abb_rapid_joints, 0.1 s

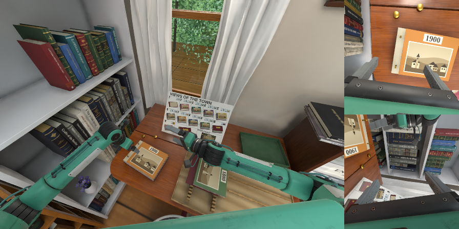R joints 23 46 -58 127 -6 -23 -54, 507 -28 264, 67 72 -18, -6 30 95, 110. L joints 28 37 -43 110 43 -89 11, 543 210 121, 20 -15 -97, -58 -82 0, 110. Torso joints 738. Base. Head -6 45. Camera 137 20 775, 70 -9 -71, -10 -99 2
T_ROB_R: MoveAbsJ [22.8,45.9,-57.5,126.6,-5.8,-23.5,-54.1], vmax, fine, tool0;
T_ROB_R: g_MoveTo 109.8;
T_ROB_L: MoveAbsJ [28.2,36.6,-42.8,109.6,42.9,-89.4,11.2], vmax, fine, tool0;
T_ROB_L: g_MoveTo 110.0;
Set_torso [737.6];
Set_base [0.0,0.0,0.0];
Set_head [-5.9,45.1];

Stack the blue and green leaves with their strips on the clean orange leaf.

T_ROB_R: MoveAbsJ [17.2,47.2,-50.2,126.5,-20.3,-8.9,-50.7], vmax, fine, tool0;
Set_head [-6.0,45.3];
